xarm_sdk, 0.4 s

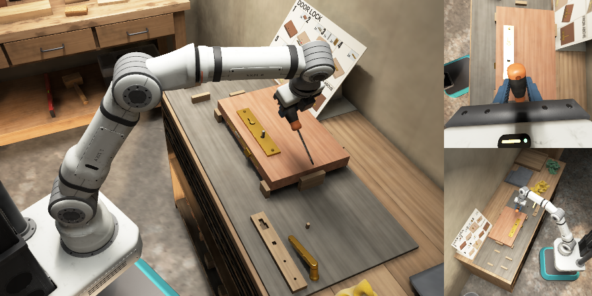R 570 -293 251, 24 35 -91, 93 -34 12, 33. Camera -129 -703 886, 52 49 -70, 68 -73 0
arm.set_servo_cartesian([570.1, -292.9, 251.4, 172.2, -23.9, 73.3])
arm.set_gripper_position(253)

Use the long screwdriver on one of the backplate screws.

arm.set_servo_cartesian([598.9, -217.2, 254.6, 171.4, -42.3, 70.9])
arm.set_gripper_position(8)
